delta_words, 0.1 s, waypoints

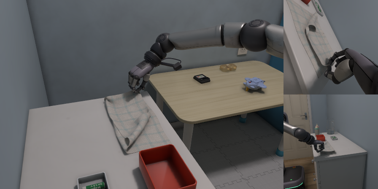R -18 432 764, -21 98 -5, -75 -19 -64, 0, tips 14 32 91, 18 42 91, 6 38 54, -8 36 48. Camera 1240, 0 50 87, 100 0 0

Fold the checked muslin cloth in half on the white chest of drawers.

R right 2 down 18 away 9 tipnear 3 ccw 1 tipleft 4t502505498i499496497m500500500r500499501
